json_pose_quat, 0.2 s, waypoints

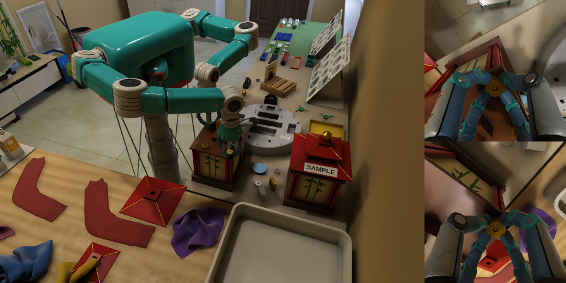R 552 -117 193, 0 -1 -100, 18 -98 1, 17, tips 0 -15 122, 16 0 122, 0 16 123, -15 0 123. L 390 -33 192, 0 1 -100, -59 80 0, 18, tips 0 16 122, 16 0 123, 0 -16 122, -16 0 122. Base. Camera 967 -697 872, -49 57 -66, 78 63 -2
{"right": {"position": [0.552, -0.117, 0.193], "rotation": [0.005, 0.996, 0.092, 0.002], "gripper": 0.017, "thumb": [0.000, -0.015, 0.122], "index": [0.016, 0.000, 0.122], "middle": [0.000, 0.016, 0.123], "ring": [-0.015, 0.000, 0.123]}, "left": {"position": [0.390, -0.033, 0.192], "rotation": [0.003, -0.313, 0.950, 0.002], "gripper": 0.018, "thumb": [0.000, 0.016, 0.122], "index": [0.016, 0.000, 0.123], "middle": [0.000, -0.016, 0.122], "ring": [-0.016, 0.000, 0.122]}, "base": [0.000, 0.000, 0.000]}

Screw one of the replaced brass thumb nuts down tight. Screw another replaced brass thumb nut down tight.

{"right": {"rotation": [0.005, 0.995, 0.100, 0.002], "gripper": 0.003, "thumb": [0.000, 0.004, 0.110], "index": [-0.012, -0.001, 0.104], "middle": [0.000, -0.014, 0.102], "ring": [0.015, -0.001, 0.102]}, "left": {"position": [0.389, -0.033, 0.192], "rotation": [0.002, -0.317, 0.949, 0.002], "gripper": 0.003, "thumb": [0.000, -0.005, 0.110], "index": [-0.015, 0.000, 0.102], "middle": [0.000, 0.013, 0.103], "ring": [0.013, 0.000, 0.103]}, "base": [0.000, 0.000, 0.001]}
